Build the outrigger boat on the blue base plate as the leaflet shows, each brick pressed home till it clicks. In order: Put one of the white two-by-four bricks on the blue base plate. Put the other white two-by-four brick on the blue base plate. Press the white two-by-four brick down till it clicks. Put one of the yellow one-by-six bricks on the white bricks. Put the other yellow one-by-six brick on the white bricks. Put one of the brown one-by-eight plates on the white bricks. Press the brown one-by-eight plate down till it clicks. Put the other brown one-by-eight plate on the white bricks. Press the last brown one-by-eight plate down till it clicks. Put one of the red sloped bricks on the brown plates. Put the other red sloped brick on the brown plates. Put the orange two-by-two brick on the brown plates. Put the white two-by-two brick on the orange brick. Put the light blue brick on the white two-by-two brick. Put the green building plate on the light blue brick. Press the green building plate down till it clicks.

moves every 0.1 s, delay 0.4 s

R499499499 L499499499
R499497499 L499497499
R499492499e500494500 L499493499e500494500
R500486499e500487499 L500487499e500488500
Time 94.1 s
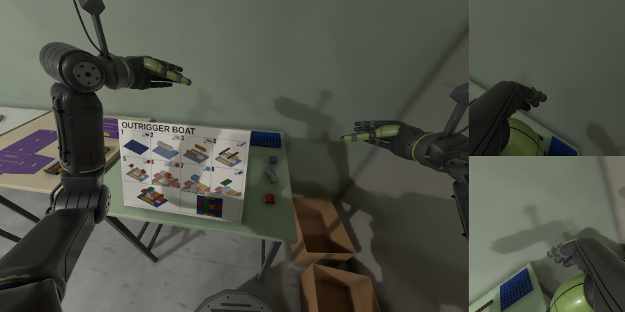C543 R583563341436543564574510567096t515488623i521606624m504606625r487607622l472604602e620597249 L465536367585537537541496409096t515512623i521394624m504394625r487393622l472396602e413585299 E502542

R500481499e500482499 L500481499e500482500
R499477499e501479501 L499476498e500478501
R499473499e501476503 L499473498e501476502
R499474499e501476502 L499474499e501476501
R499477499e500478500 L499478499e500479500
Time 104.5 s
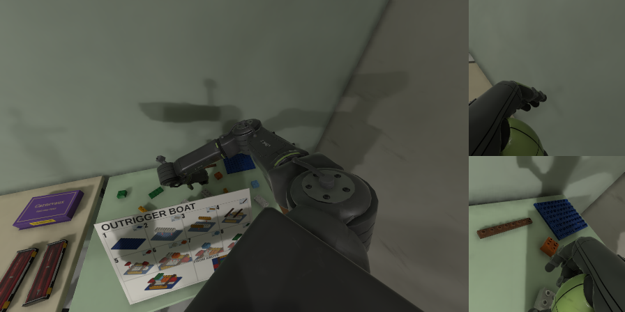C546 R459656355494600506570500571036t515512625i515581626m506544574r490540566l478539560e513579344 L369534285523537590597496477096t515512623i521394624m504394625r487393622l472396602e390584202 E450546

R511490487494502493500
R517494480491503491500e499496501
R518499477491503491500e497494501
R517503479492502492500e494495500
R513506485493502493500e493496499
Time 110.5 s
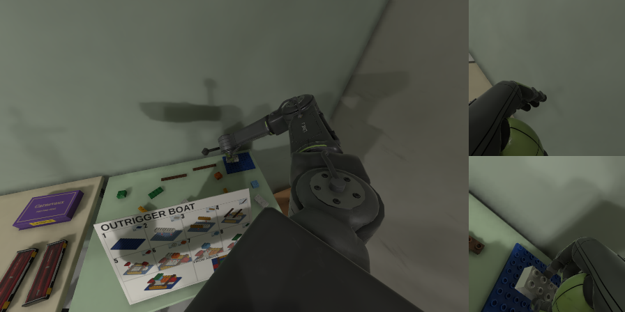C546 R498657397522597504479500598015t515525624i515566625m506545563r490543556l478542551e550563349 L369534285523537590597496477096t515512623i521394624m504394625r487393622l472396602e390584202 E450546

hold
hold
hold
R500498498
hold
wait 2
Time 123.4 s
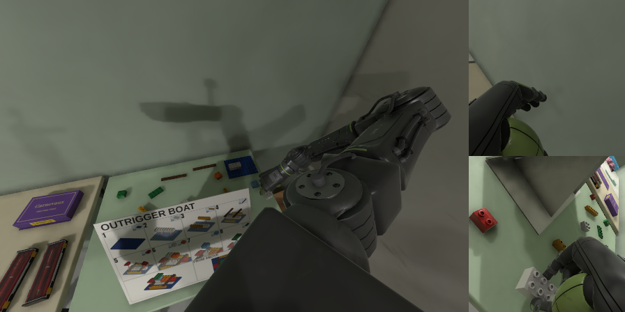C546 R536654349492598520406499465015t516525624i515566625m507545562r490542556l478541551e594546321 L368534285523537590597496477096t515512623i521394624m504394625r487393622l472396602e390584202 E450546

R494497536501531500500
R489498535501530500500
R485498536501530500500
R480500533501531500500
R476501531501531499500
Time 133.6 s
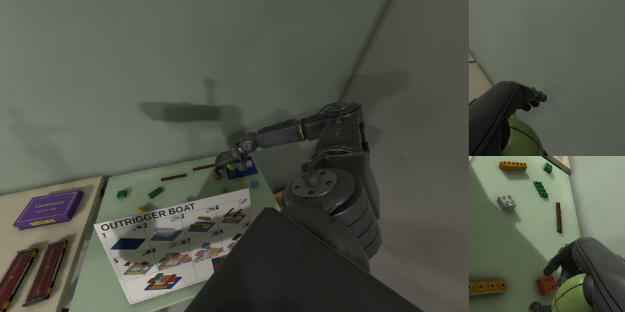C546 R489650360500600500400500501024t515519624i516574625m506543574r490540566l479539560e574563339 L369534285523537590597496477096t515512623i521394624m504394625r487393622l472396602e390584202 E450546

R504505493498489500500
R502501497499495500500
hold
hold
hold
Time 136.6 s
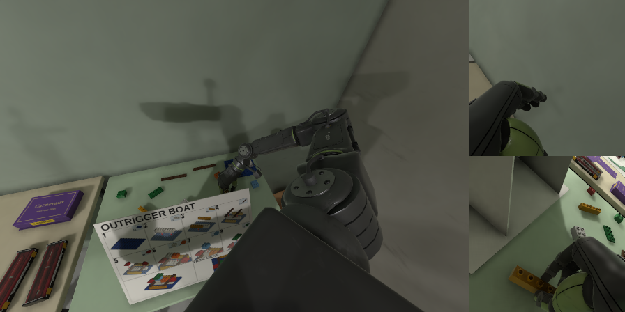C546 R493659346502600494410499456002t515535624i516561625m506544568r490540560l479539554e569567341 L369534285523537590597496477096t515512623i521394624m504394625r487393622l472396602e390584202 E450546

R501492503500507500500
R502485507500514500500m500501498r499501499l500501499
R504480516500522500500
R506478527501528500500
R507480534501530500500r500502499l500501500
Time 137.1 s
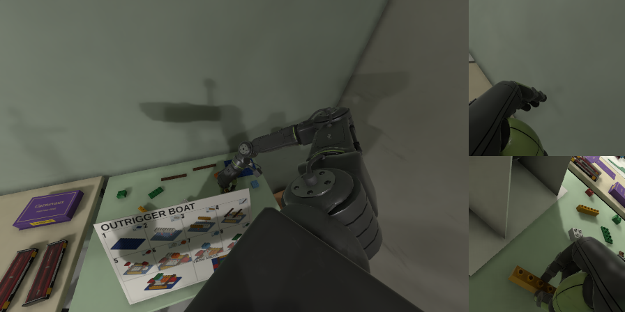C546 R494658346502600493409499458002t515535624i516561625m506544564r490541557l478540552e571566340 L369534285523537590597496477096t515512623i521394624m504394625r487393622l472396602e390584202 E450546

R507484538500530500500
R508488541500530500500
R508492542501530500500
R508495543501531499500
R508498542500530499500
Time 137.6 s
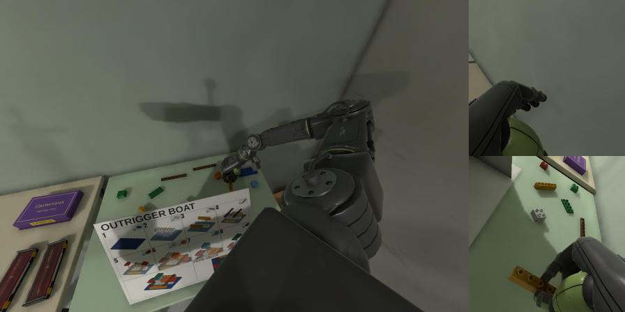C546 R496648360499600493400499504002t515535624i516561625m506545563r490542556l478542551e577559337 L369534285523537590597496477096t515512623i521394624m504394625r487393622l472396602e390584202 E450546

R508502541501530500500
R509505541501530500500
R508509540501530500500
R508512537501531500500
R506515530501529499500
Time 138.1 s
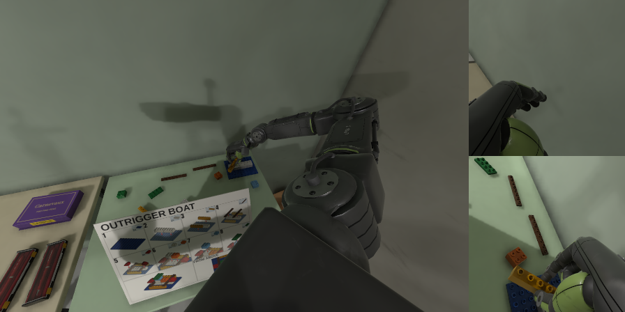C546 R501646384496600494418500557002t515535624i516561625m506545563r490543556l478542551e577559338 L368534285523537590597496477096t515512623i521394624m504394625r487393622l472396602e390584202 E450546

R504516523501525499500e481514508
R503514514501520500500
R501511507501515500500
R501506501
R500501499
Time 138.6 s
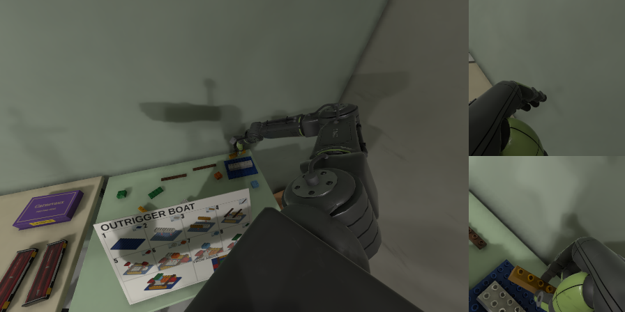C546 R504652403493600497459500591002t515536624i516561625m506545563r490543556l478542551e568566341 L368534285523537590597496477096t515512623i521394624m504394625r487393622l472396602e390584202 E450546

R501499499501501500500
hold
R500499498500500500500
hold
hold
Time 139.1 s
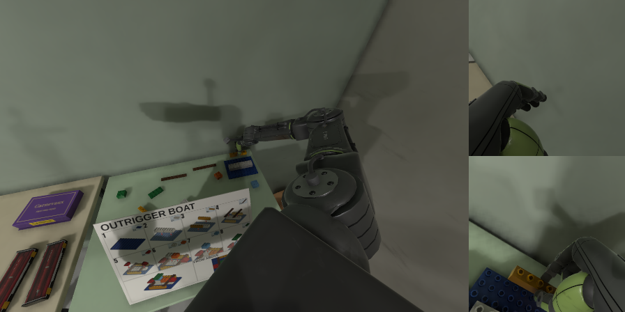C546 R505657407493600499476499597002t515536624i516561625m506545563r490543556l478542551e566569342 L369534285523537590597496477096t515512623i521394624m504394625r487393622l472396602e390584202 E450546

R499506497
R498513495500501500500
R499513496
R500508498
R500504499
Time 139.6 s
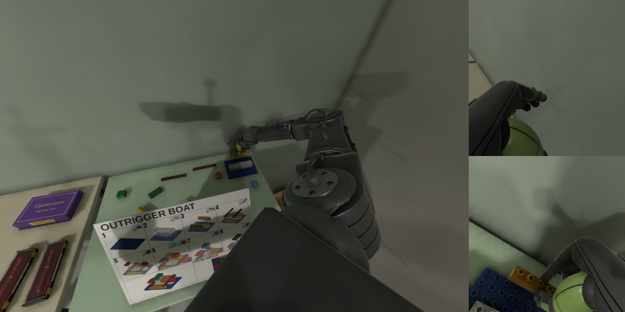C546 R505658407493600499477499597002t515536624i516561625m506545563r490543556l478542551e565570342 L369534285523537590597496477096t515512623i521394624m504394625r487393622l472396602e390584202 E450546

R500501499
R500500499
R500500499
R500500498
hold
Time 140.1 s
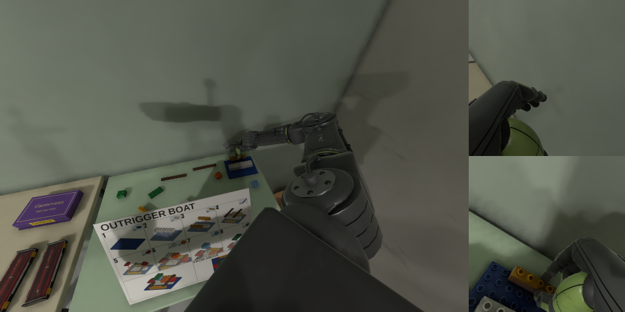C546 R505663406493600499478499597002t515536624i516561625m506545563r490543556l478542551e563572342 L369534285523537590597496477096t515512623i521394624m504394625r487393622l472396602e390584202 E450546

hold
R501500498
hold
hold
R501500498
hold
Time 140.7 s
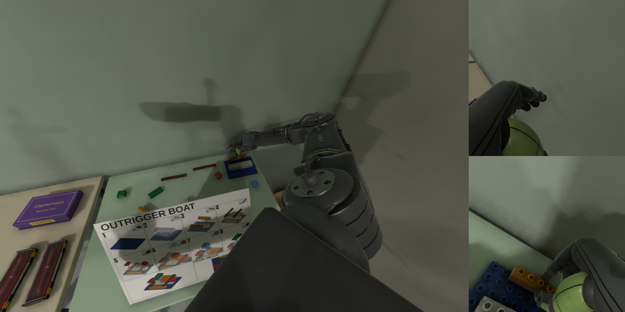C546 R505663406493600499478499597002t515536624i516561625m506545563r490543556l478542551e563573343 L369534285523537590597496477096t515512623i521394624m504394625r487393622l472396602e390584202 E450546

hold
R502500498
R502500497
hold
hold
Rt502511497i501489497
R501500499
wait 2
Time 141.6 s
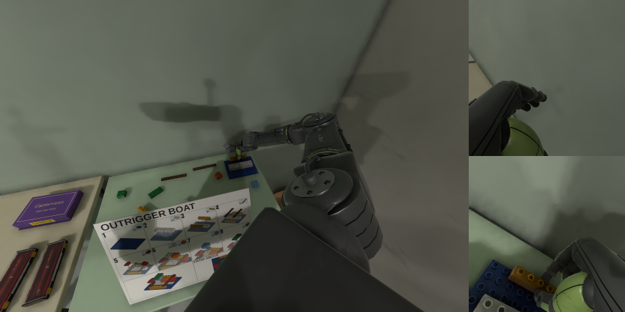C546 R505663405493600499478499597002t515536624i516561625m506545563r490543556l478542551e564572342 L369534285523537590597496477096t515512623i521394624m504394625r487393622l472396602e390584202 E450546

R501503499t502514495i502485495
R500505498t503522491i504477491m500500501r500500501
R501507498t504526488i505474488
R501510498500500500500i505473488
R501512498r500500499
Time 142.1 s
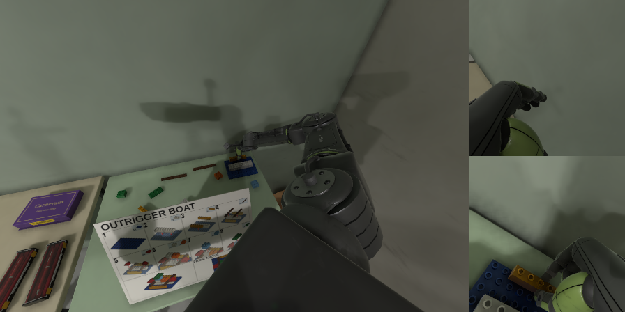C546 R505664406492600499477499597002t516536624i515561625m506545562r490543556l478542551e564573343 L369534285523537590597496477096t515512623i521394624m504394625r487393622l472396602e390584202 E450546

R501512498
R500511497t502526489m500500499
hold
R501511497
hold
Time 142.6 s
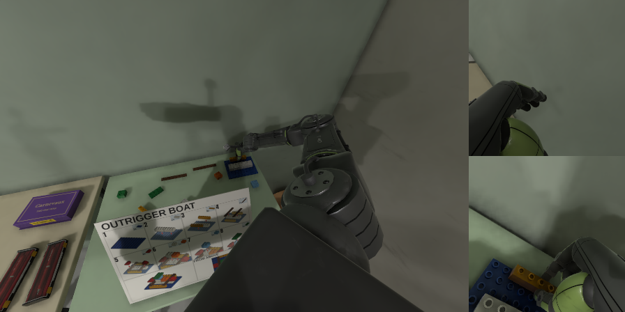C546 R505665407492600500478498597001t516537623i516561625m506545563r490543556l478542551e563574343 L368534285523537590597496477096t515512623i521394624m504394625r487393622l472396602e390584203 E450546

hold
R501508497t501514495i502486495
R501505496t501500500i500499500
R501503497t500498500i500502500
R501500497t500495500i500503500
R501494497t500487501i500510500m500499503r500499502l500499501
R500490498t499482501i499513500m500499507r500497503l501498505
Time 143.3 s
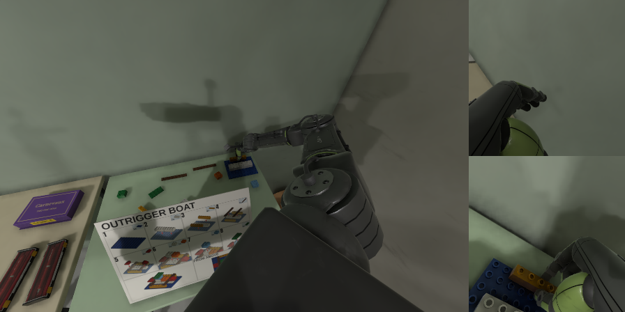C546 R505665406492600500478498597002t516537623i516562625m507545562r490543556l478542551e563574343 L368534285523537590597496477096t515512623i521394624m504394625r487393622l472396602e390584203 E450546

R500485499t499488501i499509500m500499509r500498506l500499503
R499483498500498500500i499502500r500499504l501499505
R494484495501490499500m500500505l501499504
R487487489501481498500r500500502
R476488480501474497500r500500502l500499502
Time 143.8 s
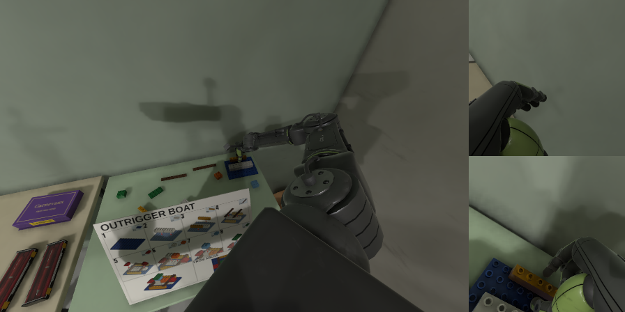C546 R505662405493600499477499597024t515520624i515575625m507543569r490540559l478540555e565572342 L369534285523537590597496477096t515512623i521394624m504394625r487393622l472396602e390584202 E450546

R465488471501471497500r500500502
R459490466502470497500m500500501r500500502l500500501
R457491464502471497500r500500502e487499506
R456492463502472498500r500500502
R455493462503473498500
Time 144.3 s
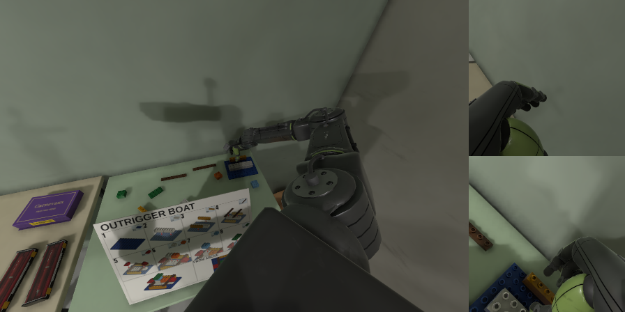C546 R495655397497600500444499583024t515519625i515574625m507543573r490540563l478539559e566568342 L369534285523537590597496477096t515512623i521394624m504394625r487393622l472396602e390584202 E450546

R455495461503473498500
R454495462502473499500
R454495462503474499500
R455496462503474499500e467504507
R455496461503474500500e464503506
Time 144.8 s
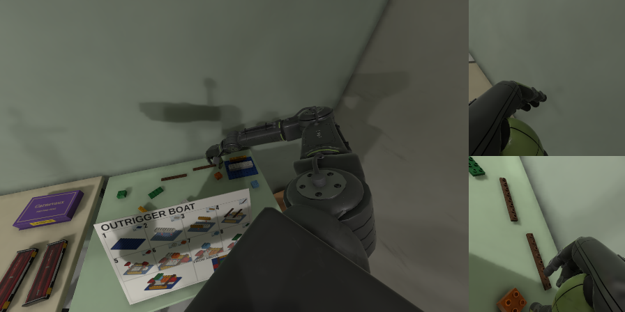C546 R471652377501600504410499543024t515519625i515574625m507543574r490540566l478539559e558570345 L369534285523537590597496477096t515512623i521394624m504394625r487393622l472396602e390584202 E450546

R454496462503474500500
R456498462503474500500
R456499462503473501500
R456499463503473501500
R456500464504472502500
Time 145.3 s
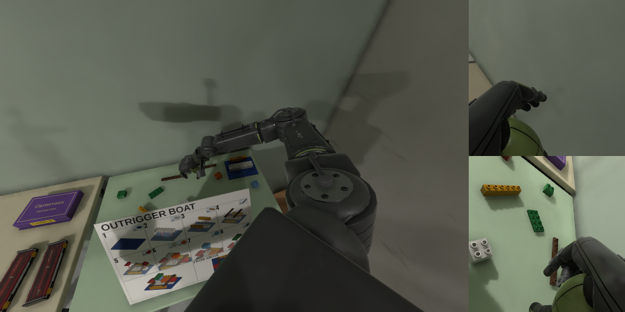C546 R446651357498600510400499494024t515519625i515574625m507543574r490540566l478539559e539573349 L369535285523537590597496477096t515512623i521394624m504394625r487393622l472396602e390584202 E450546

R458501464504471502500
R461503466503471502500
R466504471503472502500
R474505478502474503500e462511481
R485504486501479503500
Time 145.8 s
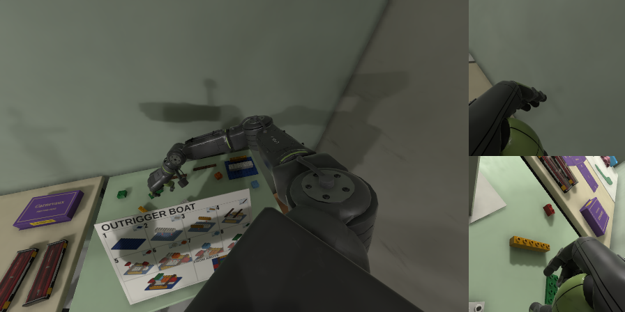C546 R421652337490599513416499445024t515519625i515574625m507543574r490540566l478539559e516579345 L369535285523537590597496477096t515512623i521394624m504394625r487393622l472396602e391584202 E450546

R494504493501485502500
R499502498501492501500
hold
hold
hold
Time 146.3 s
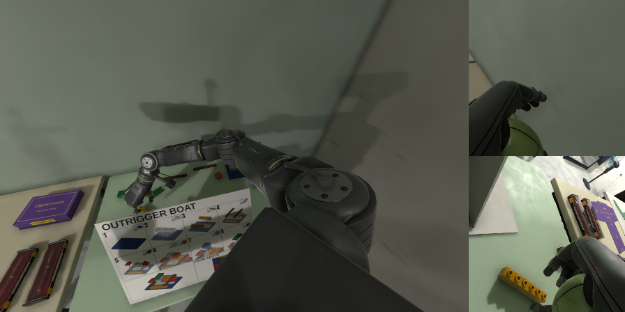C546 R409655326481598510447498415024t515519625i515574625m507543574r490540566l478539559e499585337 L369534285523537590597496477096t515512623i521394624m504394625r487393622l472396602e391584202 E450546

hold
hold
R502499500
R502499501
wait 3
R499510497500501500500t500506500i500495500
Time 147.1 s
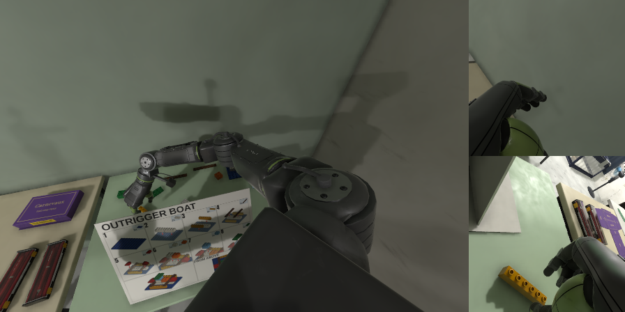C546 R409655326481598510448499414024t515519625i515574625m507543574r490540566l478539559e499585336 L369534285523537590597496477096t515512623i521394624m504394625r487393622l472396602e391584202 E450546

R497521495
R497523496501501500500i500495500
R498519498t500505500i500495500
R500512499t500505500i500495500
R502506499t500505500i500495500
Rt500505500i500495500
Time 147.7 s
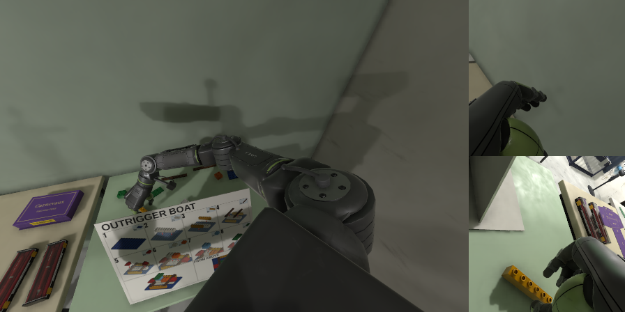C546 R408662325481598511447499415017t515525625i515569625m507543574r490540566l478539559e496589333 L369534285523537590597496477096t515512623i521394624m504394625r487393622l472396602e391584202 E450546

Rt500505500i500494500
Rt500505500i501494500
Rt500505500i501494500
Rt500503499i500496499
Rt501508497i501492497m500500498r500500498l501500499
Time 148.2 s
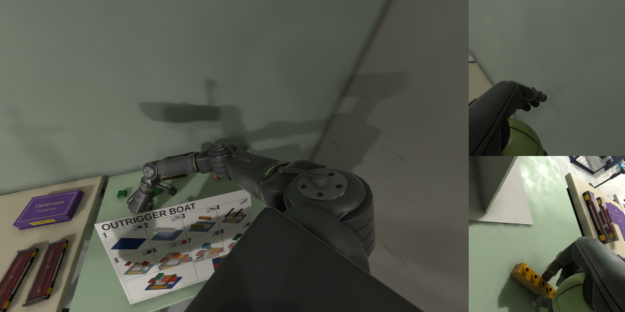C546 R407666325481598511447499415007t515531625i515563626m507543574r490540566l478539559e495591331 L369534285523537590597496477096t515512623i521394624m504394625r487393622l472396602e391584202 E450546

Rt501512495i502488495m500500497r500500497l501500497
Rt501513496m500500497
Rt501513496i502488496m500500497r500500497l501500497
R501498499m500500497r500500497l501500498
R501494499m500500497l501500498
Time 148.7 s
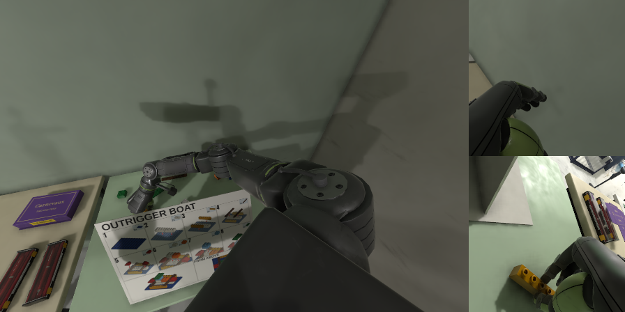C546 R407666325481598511447499415003t515533625i516559626m507543573r490540565l479539559e495591331 L369534285523537590597496477096t515512623i521394624m504394625r487393622l472396602e391584202 E450546

R501489500m500500497r500500497l500500498
R501483500
R501480500m500500497r500501497l500500498
R502486499
R502494499m500500497l500501498e499495502
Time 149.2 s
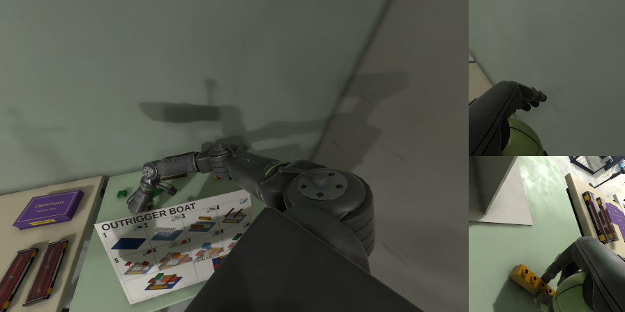C546 R407665325481598511447499415003t515534624i516559625m507544569r490540561l479539555e496590332 L369534285523537590597496477096t515512623i521394624m504394625r487393622l472396602e391584202 E450546

R501498499m500500497r499501498
hold
R501499500500502500500
R504496504500508500500m500501499r500502499l500501499
R508493510500515501500
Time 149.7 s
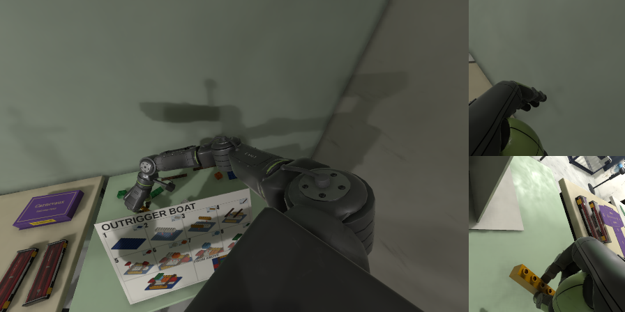C546 R407659325481598511447499415003t515534624i516559625m507544565r490541557l479540552e497587334 L369534285523537590597496477096t515512623i521394624m504394625r487393622l472396602e391584202 E450546

R517490522500523501500
R524490530500527501500
R518493521499518501500e520488513
R507497506e504495504
hold
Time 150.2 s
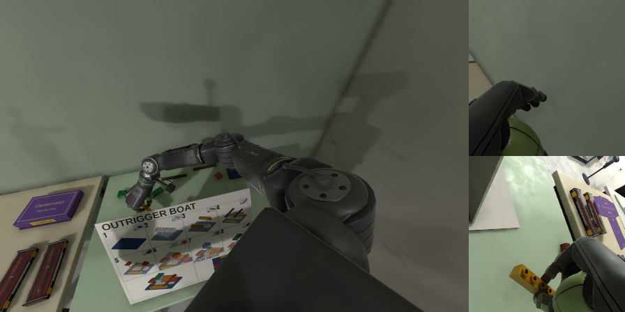C546 R410657329483598514434499425003t515534624i516559625m507545563r490543556l478541551e504584339 L369535285523537590597496477096t515512623i521394624m504394625r487393622l472396602e391584202 E450546

hold
R500499499
hold
R503497503501504500500
R506494508501512500500
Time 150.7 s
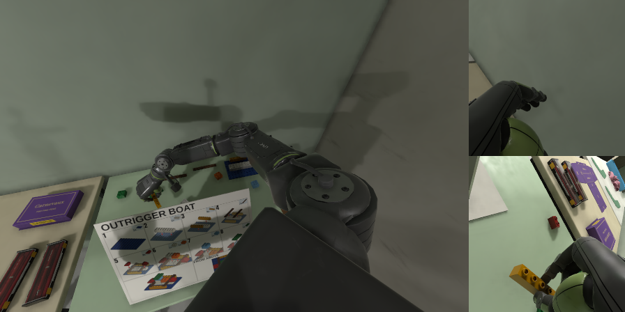C546 R415655336486598516420498440003t515534624i516559625m507545563r490543556l478541551e510581343 L369534285523537590597496477096t515512623i521394624m504394625r487393622l472396602e391584202 E450546

R514491517500519500500
R524490529500524500500
R532492537500527500500
R537494539500527501500
R541496537500527500500
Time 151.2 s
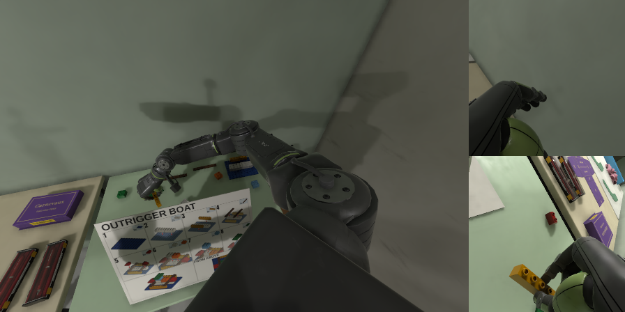C546 R417654339488597519413499450003t515534624i516559625m507545563r490543556l478541551e514577345 L369534285523537590597496477096t515512623i521394624m504394625r487393622l472396602e391584202 E450546

R544496534500526500500
R546497531500525500500e537498500
R547498529500525500500e535498498
R549499526500525500500e534497497
R551501523500525500500e533497495
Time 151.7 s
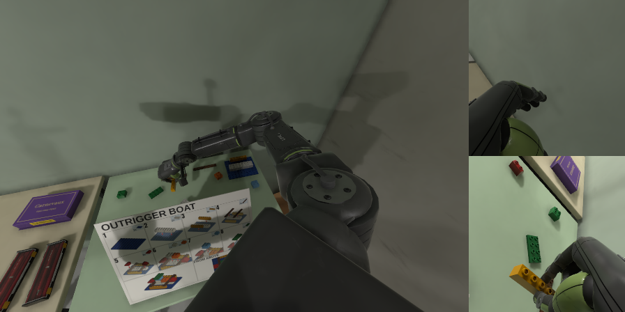C546 R436651359498598522400499497003t515534624i516559625m507545563r490543556l478541551e533575348 L369534285523537590597496477096t515512623i521394624m504394625r487393622l472396602e390584202 E450546

R552501519500525500500e532495494
R554501516500525500500
R554502512500525500500
R555503509500525500500
R555504506500525500500
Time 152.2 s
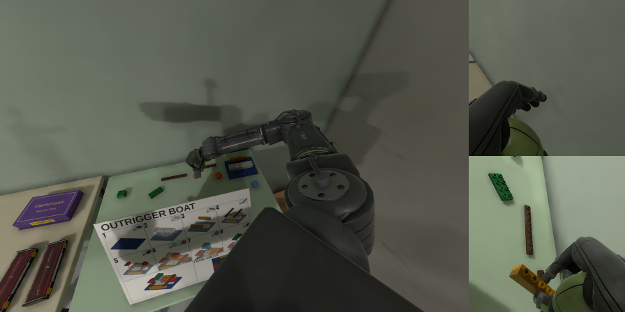C546 R463651374509598520410499543003t515534624i516559625m507545563r490543556l478541551e553572346 L369534285523537590597496477096t515512623i521394624m504394625r487393622l472396602e390584202 E450546

R555505502500526500500
R551506499501526500500
R544506496501525500500
R532506495500521500500
R518506496500516500500
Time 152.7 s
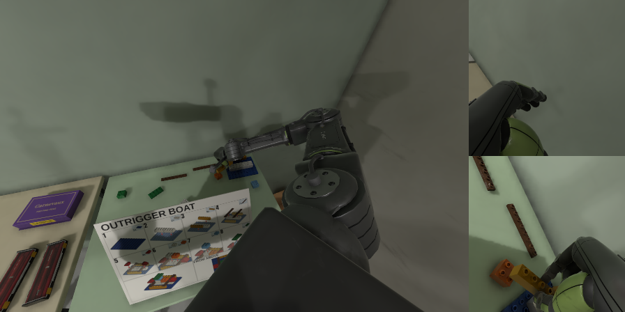C546 R494653380516598514440499580003t515534624i516559625m507545563r490543556l478541551e568568341 L369534285523537590597496477096t515512623i521394624m504394625r487393622l472396602e390584202 E450546

R509505498500511499500
hold
hold
R500498498500500500500
Rt502512497l500501500
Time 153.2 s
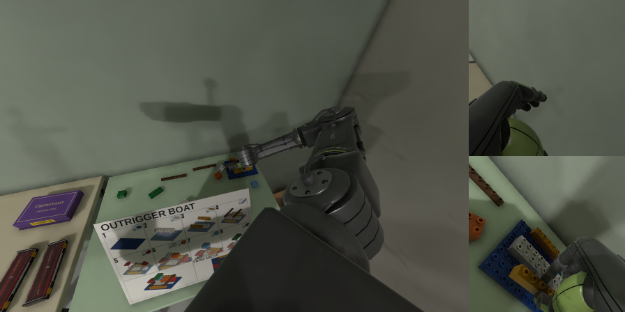C546 R512657379520598507474498597003t515534624i516559625m507545563r490543556l478541551e571567340 L368534285523537590597496477096t515512623i521394624m504394625r487393622l472396602e390584202 E450546

hold
hold
hold
R499499498
R498499498
